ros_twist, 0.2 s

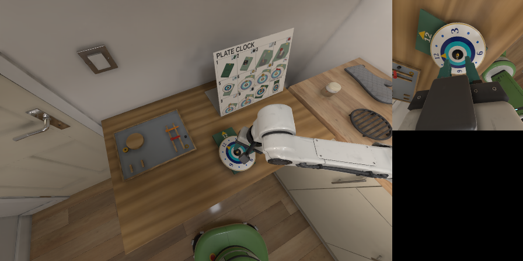R 633 -26 90, 3 4 -100, -60 -80 -5, 36. Base. Head -10 64. Camera 504 184 596, 43 -8 -90, -17 -98 0

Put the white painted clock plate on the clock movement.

twist: {linear: {x: 0.006, y: 0.009, z: -0.037}, angular: {x: -0.14, y: 0.06, z: 0.00}}
gripper: {position: 0.036}
cmd_vel: {linear: {x: 0.000, y: 0.000}, angular: {z: 0.00}}
head: {pan: 0.00, tilt: 0.00}
